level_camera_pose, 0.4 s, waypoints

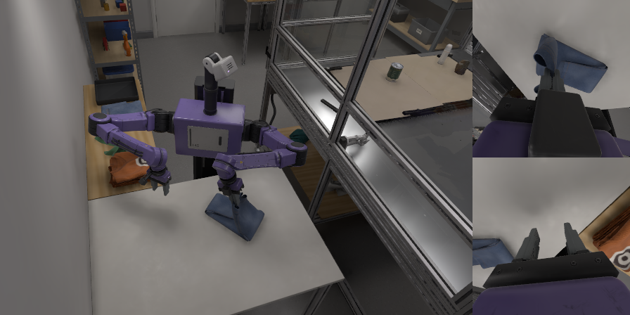R -254 1209 991, 0 100 0, -90 0 43, 50. L 82 1140 889, 28 95 -13, -86 31 40, 6. Base. Camera 1329, 5 70 71, 100 -7 0
R437802498500600500410500543050 L521785472528595487414531540006 B500500500

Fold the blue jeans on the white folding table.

L504795480537591483417541539004
